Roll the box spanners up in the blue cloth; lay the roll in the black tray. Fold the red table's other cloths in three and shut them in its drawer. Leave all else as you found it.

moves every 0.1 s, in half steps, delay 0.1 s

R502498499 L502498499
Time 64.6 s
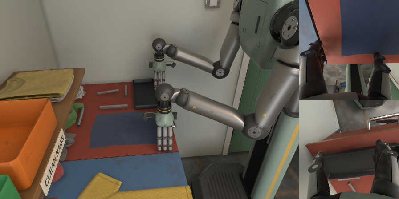C533 R513658544501600500499500400126t500425645i523574647m500574647r477574647e596629524 L516670437500600500502500600126t500576645i523426647m500426647r477426647e596629405

R502496499t500501500i500499500m500499500r500499500 L501494497501502502500t500499500i500501500m500501500r500501500
R501494497501500502500t500500499i500500499m500500499r500500499 L501486493500504504500
R500492496500500504500t500502500i500499500m500499500r500499500 L504476489500508509500t500498500i500501500m500501500r500501500
R499490494501500506500t500507502i500497501m500497501r500497501 L505470487498514512500t500493502i500504501m500504501r500504501
R499490494501500506500t500502500i500498500m500498500r500498500 L504468485499516513500t500499500i500502500m500502500r500502500
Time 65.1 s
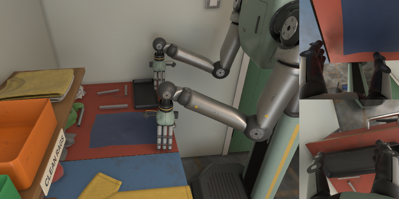C533 R513657544498600500499500400126t500427645i523572647m500572647r477572647e596629523 L516666435494600500508501600126t500573645i523428647m500428647r477428647e598629402

R499490494501500506500t500503500i500499500m500499500r500499500 L502468480500518515500t500497500i500502500m500502500r500502500
R498488494500500509500t500508502i500496501m500496501r500496501 L502470475497520514500t500493502i500503501m500503501r500503501
R498488494500500509500t500500499i500499500m500499500r500499500 L501474471497520512500t500500499i500501500m500501500r500501500
R499488494501500506500t500502499i500496500m500496500r500496500 L500478465494520511500t500498499i500504499m500504499r500504499
R499488492501500506500t500501498i500497499m500497499r500497499 L502480460494520511500t500499498i500503499m500503499r500503499
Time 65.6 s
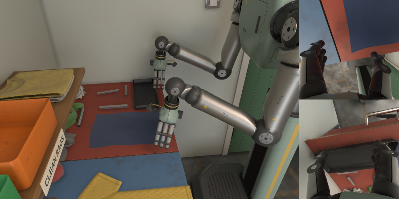C533 R512655542492600500499500400119t500432646i523569647m500569647r477569647e598629522 L516659429483599500524504597120t500569646i523431647m500431647r477431647e602630397

R499488492501500508500t500502499i500497499m500497499r500497499 L501482458494522511500t500497499i500503499m500503499r500503499
R499488492500500509500t500503500i500496500m500496500r500496500 L501484458493522509500t500497500i500505500m500505500r500505500
R499488494500500509500t500503500i500495500m500495500r500495500 L502484460493522509500t500497500i500505500m500505500r500505500
R498490494501500506500t500503500i500495500m500495500r500495500 L502484460494520511500t500497500i500505500m500505500r500505500
R498488494501500506500t500503500i500495500m500495500r500495500 L501484458494520511500t500497500i500505500m500505500r500505500
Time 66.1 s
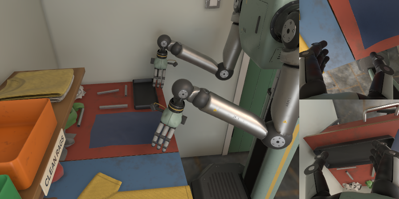C533 R511652540485599500499500400109t500435645i523562647m500562647r477562647e600630521 L515654418473596498543513589109t500565645i523438647m500438647r477438647e609630394

R498488494501500508500t500503500i500495500m500495500r500495500 L501482458494522511500t500497500i500505500m500505500r500505500
R499490494500500509500t500506500i500495500m500495500r500495500 L502484460494522511500t500494500i500505500m500505500r500505500
R499488494499500507500t500503500i500495500m500495500r500495500 L502484460492522512500t500496500i500505500m500505500r500505500
R498488494501500506500t500505500i500495500m500495500r500495500 L500484461492520512500t500494500i500505500m500505500r500505500
R498490494501500506500t500502500i500495500m500495500r500495500 L500486465493520509500t500497500i500504500m500504500r500504500
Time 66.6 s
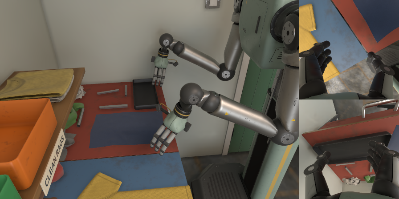C533 R509649539478597500499500400096t500441645i523554647m500554647r477554647e602630519 L515650406462592499559525577095t500559645i523446646m500446646r477446646e619631401

R500492496501500506500t500503500i500496500m500496500r500496500 L501488471495516509500t500497499i500503500m500503500r500503500
R501492497500500504500t500503500 L502490475496512506500t500497499i500502500m500502500r500502500
Rt500504500 L504492483497506503500t500496500
Rt500505500 L501496493i500503500m500503500r500503500
Rt500507500i500496500m500496500r500496500 Lt500492501i500505501m500505501r500505501
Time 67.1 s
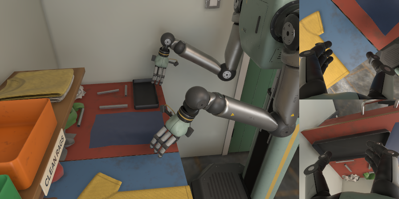C533 R509647538475597500499500400088t500445645i523551647m500551647r477551647e603630519 L515647400458591501565530570088t500554645i523449646m500449646r477449646e621631410

Rt500513500i500493500m500493500r500493500 Lt500499500i500501500m500501500r500501500
R502498499t500499500i500499500m500499500r500499500 Lt500499500i500499500m500499500r500499500
Rt500498500i500503500m500503500r500503500
R502498499501500502500i500504500m500504500r500504500
L504496498
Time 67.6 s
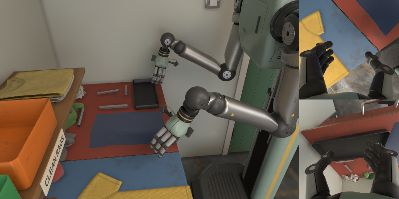C533 R509647538475597500499500400082t500449645i523549647m500549647r477549647e603630519 L515648400458591500565530570084t500552645i523450647m500450647r477450647e621631409

R504496500
hold
R502498499
hold
B501500500
B509500503
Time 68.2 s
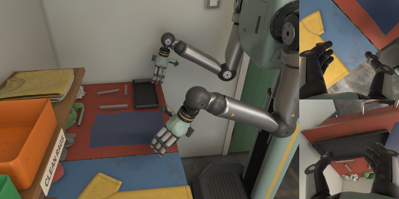C533 R509647538474597501499500400084t500448645i523550647m500550647r477550647e603630519 L515647400458591500565530570084t500552645i523450647m500450647r477450647e621631409

B522500508
B535500513
B545501517
B550501519
B550501518
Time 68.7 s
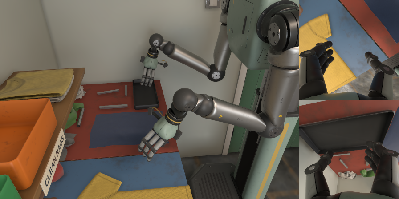C533 R490647532474597499503500400084t500448645i523550647m500550647r477550647e588630518 L502647395458591499562530573084t500552645i523450647m500450647r477450647e609631409

L504498500 B544501516
B535501513
B521500508
hold
hold
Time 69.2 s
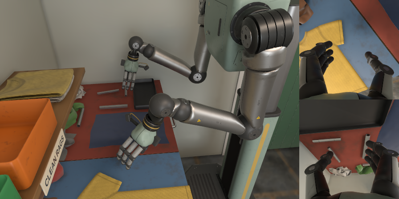C533 R467647525474597498508500400084t500448645i523550647m500550647r477550647e564630515 L486648389458591497558530576084t500552645i523450647m500450647r477450647e592631407

hold
hold
hold
hold
hold
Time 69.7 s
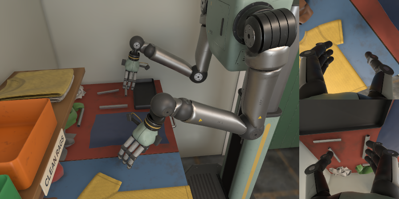C533 R468647525474597498508500400084t500448645i523550647m500550647r477550647e564630515 L487647389458591497558530576084t500552645i523450647m500450647r477450647e591631407

hold
hold
hold
R496502493499500498500t500501500i500499500m500499500r500499500
R489504487t500503500i500498500m500498500r500498500
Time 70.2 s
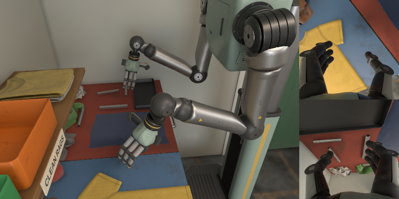C533 R469647525474597498508500400084t500448645i523550647m500550647r477550647e564630515 L487647389458591497558530576084t500552645i523450647m500450647r477450647e591631407

R485506482501500496500t500504500i500499500m500499500r500499500
R482508478502500493500t500510499i500496500m500496500r500496500
R480508477501500491500t500502500i500497500m500497500r500497500
R479510475499500492500t500502500i500495500m500495500r500495500
R476510472499498492500i500495500m500495500r500495500
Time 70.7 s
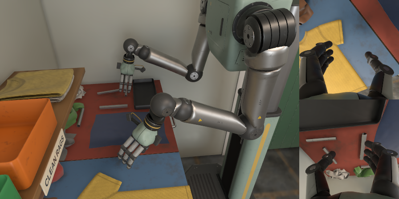C533 R463650520480598499508501400075t500454645i523547647m500547647r477547647e558629517 L487647389458591497558530576084t500552645i523450647m500450647r477450647e591631407

R476512472499498492500t500501500i500495500m500495500r500495500
R478510472500500494500t500502500i500495500m500495500r500495500
R478510472500500494500t500503500i500495500m500495500r500495500
R476510472499500492500t500504500i500495500m500495500r500495500
R476510472499500492500t500504500i500495500m500495500r500495500
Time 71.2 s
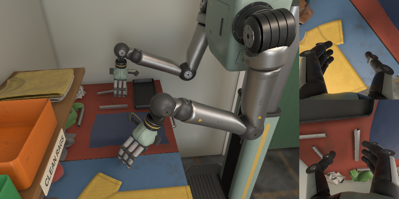C533 R456654511489599499509500400065t500456645i523539647m500539647r477539647e547626517 L487647389458591497558530576084t500552645i523450647m500450647r477450647e591631407

R479512473502500493500t500505500i500496500m500496500r500496500
R479514475502500493500t500505500i500495500m500495500r500495500
R483516480499500492500t500505500i500496500m500496500r500496500
R484518484500500494500t500505500i500495500m500495500r500495500
R487522487500500494500t500505500i500496500m500496500r500496500
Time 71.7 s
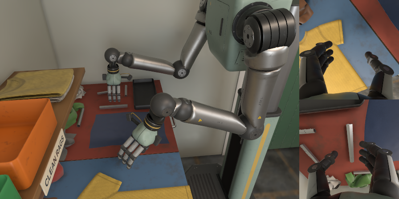C533 R451658505496600500509500400054t500461645i523534647m500534647r477534647e541623516 L487647389458591497558530576084t500552645i523450647m500450647r477450647e591631407

R491522490500500494500t500505500i500496500m500496500r500496500
R494518494t500505500
R496514495499500498500
Rt500509498i500495499m500495499r500495499
Rt500502500i500499500m500499500r500499500
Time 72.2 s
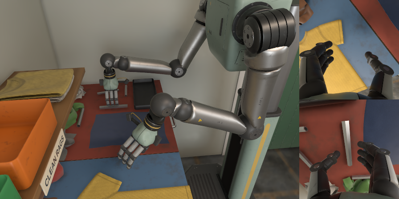C533 R449663503500600500509500400044t500467645i523529647m500529647r477529647e537621515 L487647389458591497558530576084t500552645i523450647m500450647r477450647e591631407

Rt500501500
Ri500502500m500502500r500502500
R502500499t500501500i500500501m500500501r500500501
R501508502t500501500i500499500m500499500r500499500
R501516502t500502500
R501518502t500503499i500498499m500498499r500498499
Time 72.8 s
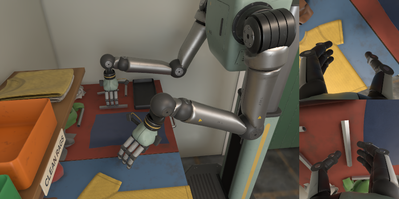C533 R448664503500600500509500400040t500470645i523528647m500528647r477528647e537621515 L487647389458591497558530576084t500552645i523450647m500450647r477450647e591631407

R499518503t500507498i500496499m500496499r500496499
R499518503t500502500i500498500m500498500r500498500
R501518502t500506499i500497500m500497500r500497500
Rt500499501i500500501m500500501r500500501
R503502501
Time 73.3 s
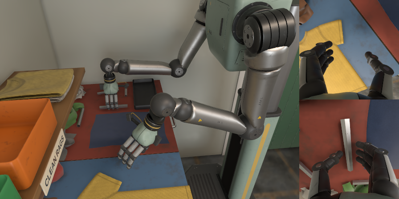C533 R448670503500600500509500400031t500475644i523525646m500525646r477525646e537622516 L487647389458591497558530576084t500552645i523450647m500450647r477450647e591631407

hold
hold
R502500499
R502502499
R503504501i500499500m500499500r500499500
R503504501
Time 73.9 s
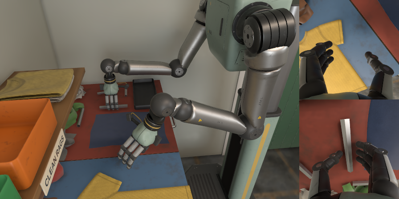C533 R448670503500600500509500400034t500474645i523525647m500525647r477525647e537622516 L487647389458591497558530576084t500552645i523450647m500450647r477450647e591631407

R502504499t500500501
R502504499t500500501
R503504501t500501500i500499500m500499500r500499500
R501504502500498500500
R500504500
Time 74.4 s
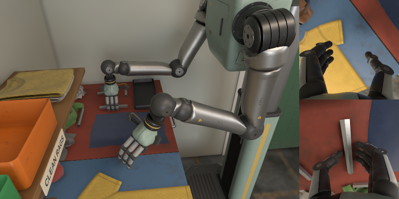C533 R448672504500600500509500400032t500474645i523524647m500524647r477524647e537622516 L487647389458591497558530576084t500552645i523450647m500450647r477450647e591631407

R502498499
Ri500499500
hold
hold
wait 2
Rt500504500i500497500m500496500r500496500
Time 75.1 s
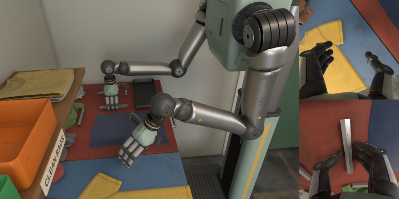C533 R448672503500600500509500400031t500475645i523523647m500524647r477524647e537622516 L487647389458591497558530576084t500552645i523450647m500450647r477450647e591631407

Rt500503499i500498499m500498499r500498499
R501498502501502502500t500501500i500498500m500498500r500498500
Rt500503500i500496500m500496500r500496500
Rt500504500i500496500m500495500r500496500
Rt500506500i500495500m500495500r500495500
Ri500495500m500495500r500495500
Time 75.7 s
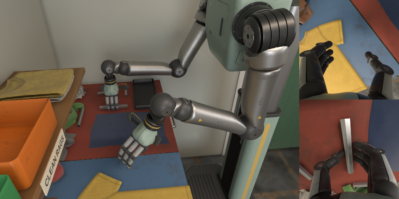C533 R448672504499600500508500400023t500478645i523519647m500519647r477519647e537622517 L487647389458591497558530576084t500552645i523450647m500450647r477450647e591631407

Rt500502500i500495500m500495500r500495500
R502496499i500499500m500499500r500499500
Rt500506498i500498499m500497499r500497499
Rt500513495i500495498m500495498r500495498
Rt500516493i500493497m500493497r500493497
Rt500515494m500493497r500493497
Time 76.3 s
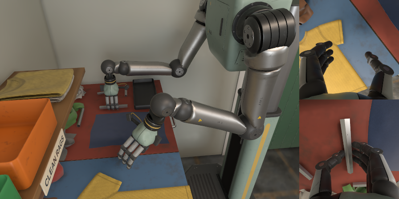C533 R448671504500600500509500400016t500481645i523516647m500516647r477516647e537622517 L487647389458591497558530576084t500552645i523450647m500450647r477450647e591631407

Ri500492497m500492497r500492497
hold
hold
R503486497500502500500
R504476494500506500500
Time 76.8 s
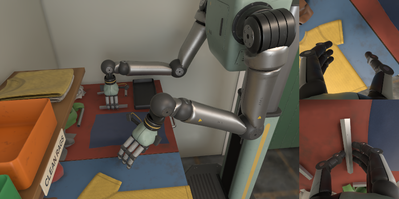C533 R448671504500600500509500400015t500483644i523515646m500515646r477515646e537622517 L487647389458591497558530576084t500552645i523450647m500450647r477450647e591631407

R505470490500512500500
R506472487499516498500
R504476482498522501500
R506484479500526500500
R507492477500528500500
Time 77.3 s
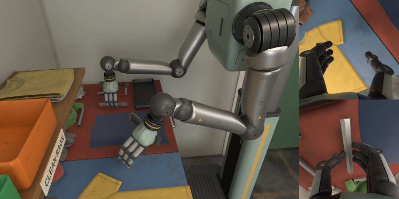C533 R449665500500600500496500400014t500483644i523515646m500515646r477515646e537622515 L487647389458591497558530576084t500552645i523450647m500450647r477450647e591631407

R507496477500528500500
R507498477500526500500
R507496477500526500500
R506496475498528501500
R506496475498528501500
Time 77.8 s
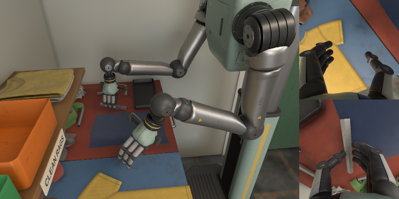C533 R450664493500600500468500405014t500483644i523515646m500515646r477515646e537622514 L487647389458591497558530576084t500552645i523450647m500450647r477450647e591631407

R507496477500526500500
R506496475500528500500
R506496475500528500500
R507496477500526500500
R507496477500526500500
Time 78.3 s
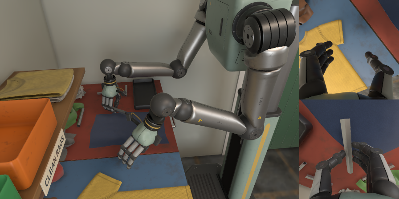C533 R451664487500600500446500416014t500483644i523515646m500515646r477515646e537621513 L487647389458591497558530576084t500552645i523450647m500450647r477450647e591631407

R507496477498528501500
R506496475498528501500
R506496475500528500500
R504496475500526500500
R504498475500526500500
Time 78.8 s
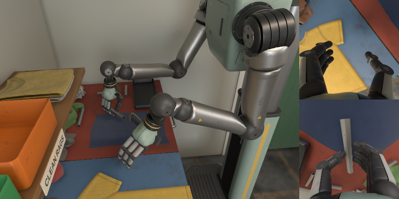C533 R453663480500600500427500432014t500483644i523515646m500515646r477515646e536621512 L487647389458591497558530576084t500552645i523450647m500450647r477450647e591631407

R507498477500528500500
R507496477500528500500
R507496477500526500500
R507496477500526500500
R506498475498528501500
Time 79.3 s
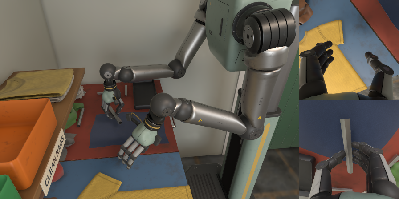C533 R454663473500600500412500453014t500483644i523515646m500515646r477515646e535620510 L487647389458591497558530576084t500552645i523450647m500450647r477450647e591631407

R506500473498528501500
R505504471500528500500
R504506469500526500500
R504510469500526500500
R503510472500524500500
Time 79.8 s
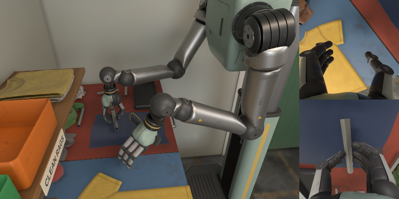C533 R455664466500600500403500478014t500483644i523515646m500515646r477515646e533618506 L487647389458591497558530576084t500552645i523450647m500450647r477450647e591631407

R503508476500518500500
R503506482499512503500
R503502491
R504498499500502500500
hold
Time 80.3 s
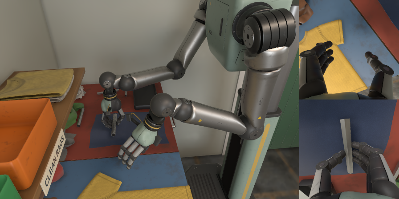C533 R455667460500600500400500492014t500483644i523515646m500515646r477515646e533617502 L487647389458591497558530576084t500552645i523450647m500450647r477450647e591631407

R501498502
hold
hold
R503500501
R503504501
